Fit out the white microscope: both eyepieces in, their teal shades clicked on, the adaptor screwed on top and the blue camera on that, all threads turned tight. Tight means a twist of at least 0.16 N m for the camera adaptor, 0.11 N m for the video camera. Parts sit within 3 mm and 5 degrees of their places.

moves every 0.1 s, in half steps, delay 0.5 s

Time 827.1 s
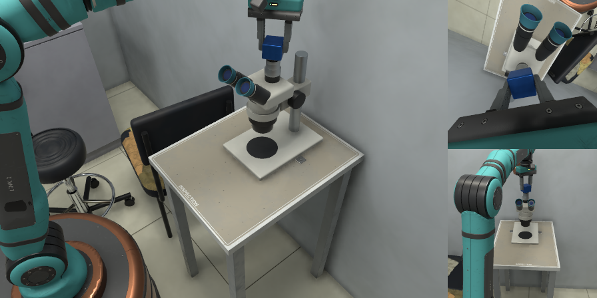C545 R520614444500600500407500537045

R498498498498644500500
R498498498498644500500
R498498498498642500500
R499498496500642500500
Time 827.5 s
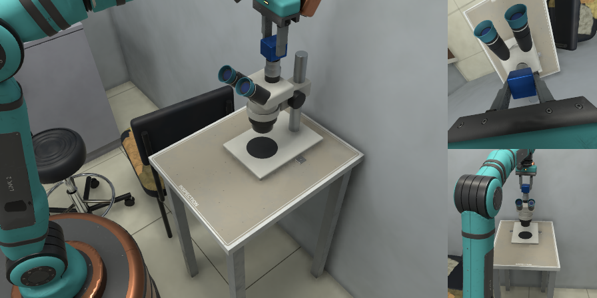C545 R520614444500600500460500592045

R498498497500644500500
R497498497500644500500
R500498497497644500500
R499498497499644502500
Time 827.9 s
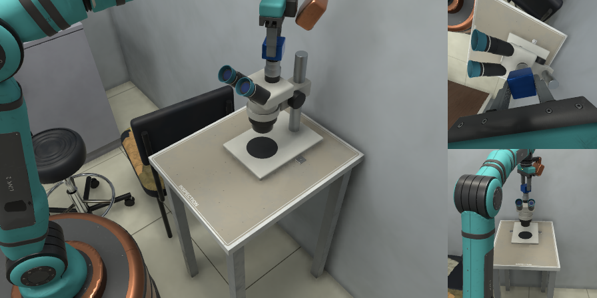C545 R520614444500600500537500593045

R498498498500644500500
R498498498500644500500
R497498496500644500500
R497498497500620500500
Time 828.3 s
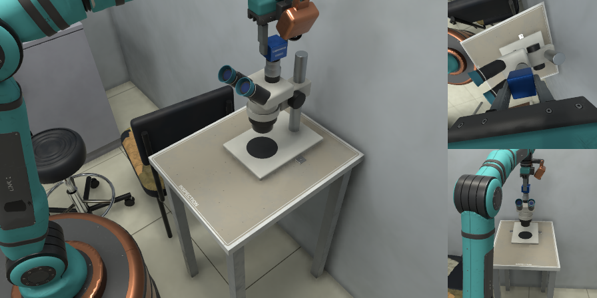C545 R520614444500600500592500540045

R498498497500578500500
hold
hold
hold
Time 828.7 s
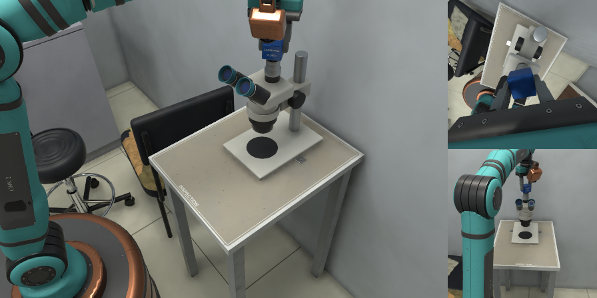C545 R520614444500600500589500454045

hold
R497498498500500500527
hold
hold
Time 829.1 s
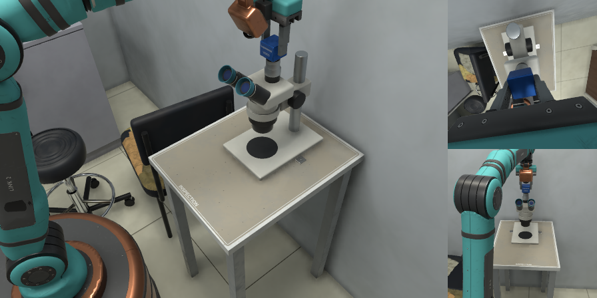C545 R520614444500600500561500421045

R498496499500492500500
R498496499500456500500
R498498499500414500500
R498498499500380500500
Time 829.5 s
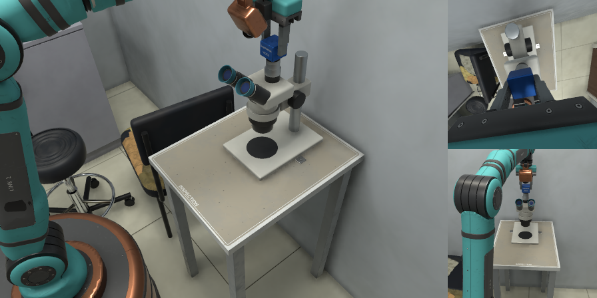C545 R520614444500600500561500421058

R499498499500364500500
R499496498500358500500
R499496496500356500500
R497498496500356500500
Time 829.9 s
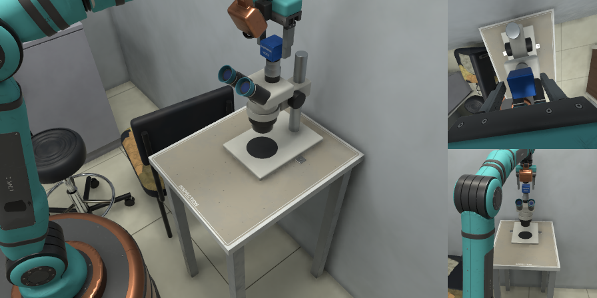C545 R520614444500600500569500427072

R498498498500356500500
R498498500500356500500
R498498499500356500500
R497498498500356500500
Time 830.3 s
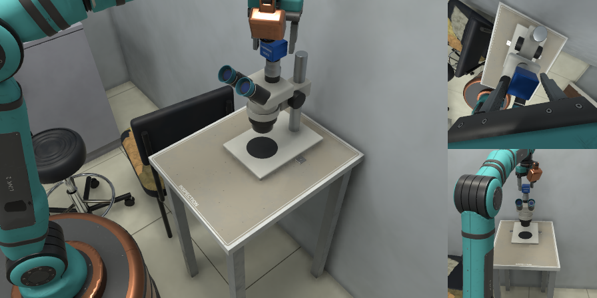C545 R520614444500600500600500491072

R497498497500356500500
R498496497500356500500
R499496498500356500500
R498496498500358500500
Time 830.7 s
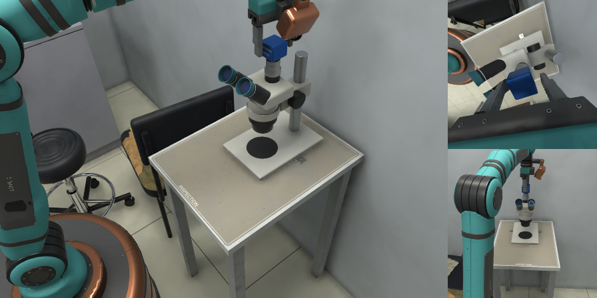C545 R520614444500600500576500565072

R498498498502358500500
R498498498502358500500
R499498497502356501500
R498498499500356500500
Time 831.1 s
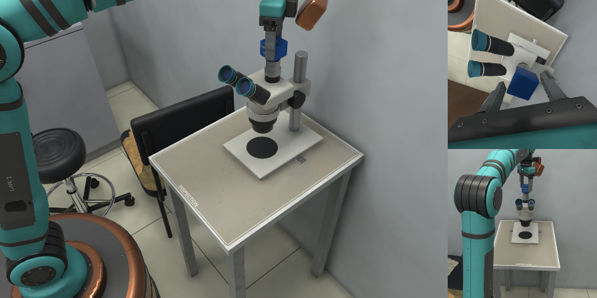C545 R520614444500600499508501600072

R499496499500356500500
R497496499500356500500
R499496498500356500500
R498498498500356500500
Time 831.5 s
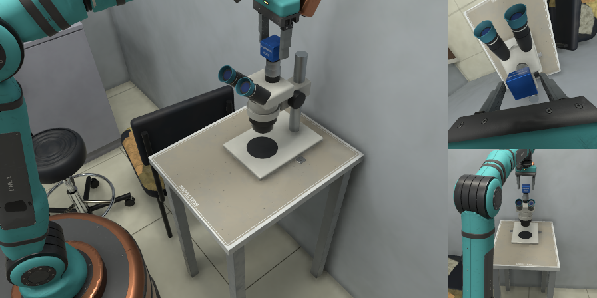C545 R520614444500600500436500577072

R498498498500364500500
R498498498500400502500
hold
R499498497500478500500
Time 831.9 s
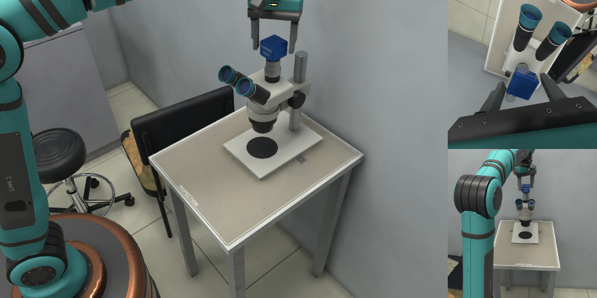C545 R520614444500600500402500518072

hold
hold
hold
R498496499500500500461
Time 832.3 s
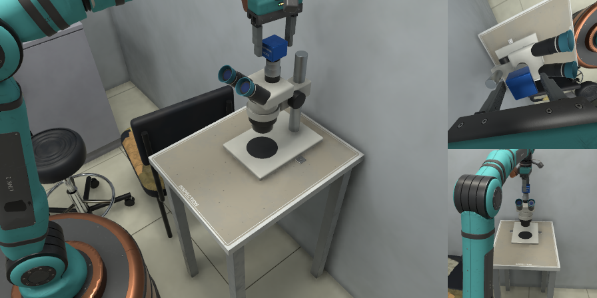C545 R520614444500600500418500443072

hold
hold
hold
R497498498500524500500
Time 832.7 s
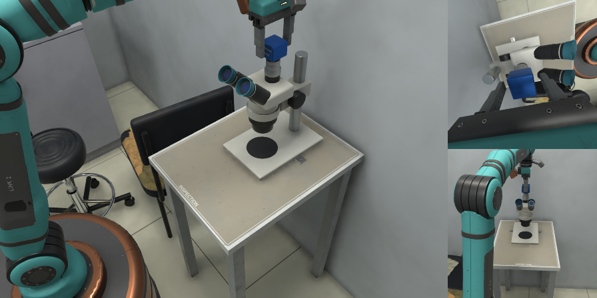C545 R520614444500600500421500439072

R497498498500566500500
R497498498500606500500
R498498499500632500500
R498498499500640500500
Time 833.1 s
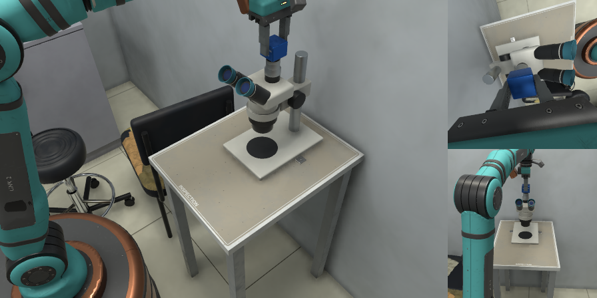C545 R520614444500600500421500439045

R498498498500644500500
R498498498500644498500
R498498498500644498500
R497498499499644498500
